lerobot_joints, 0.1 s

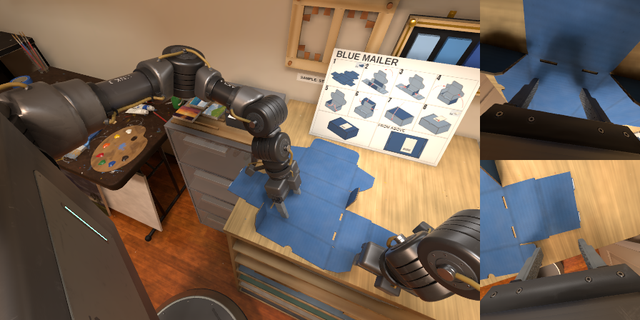R joints 100 29 -123 112 -54 -15 -30, 521 -203 22, 25 8 -97, 33 -95 1, 69. L joints 81 22 -98 99 -57 -12 92, 521 48 -3, 13 -36 -93, 94 33 0, 80. Torso joints 765. Base. Camera 205 -134 584, 39 52 -76, 77 -63 -3
{"right_j1.pos": 100.2, "right_j2.pos": 29.3, "right_j3.pos": -123.1, "right_j4.pos": 112.5, "right_j5.pos": -53.7, "right_j6.pos": -15.3, "right_j7.pos": -30.2, "right_grip.pos": 63, "left_j1.pos": 80.5, "left_j2.pos": 21.7, "left_j3.pos": -98.2, "left_j4.pos": 98.8, "left_j5.pos": -57.1, "left_j6.pos": -12.0, "left_j7.pos": 91.7, "left_grip.pos": 73, "t1.pos": 764.8, "forward.pos": 0.0, "left.pos": 0.0, "turn_left.pos": 0.0}

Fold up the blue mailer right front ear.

{"right_j1.pos": 101.4, "right_j2.pos": 26.9, "right_j3.pos": -121.6, "right_j4.pos": 113.8, "right_j5.pos": -55.4, "right_j6.pos": -14.4, "right_j7.pos": -26.1, "right_grip.pos": 64, "left_j1.pos": 79.7, "left_j2.pos": 21.5, "left_j3.pos": -98.6, "left_j4.pos": 97.9, "left_j5.pos": -56.5, "left_j6.pos": -12.1, "left_j7.pos": 90.8, "left_grip.pos": 73, "t1.pos": 763.9, "forward.pos": 0.0, "left.pos": 0.0, "turn_left.pos": 0.0}
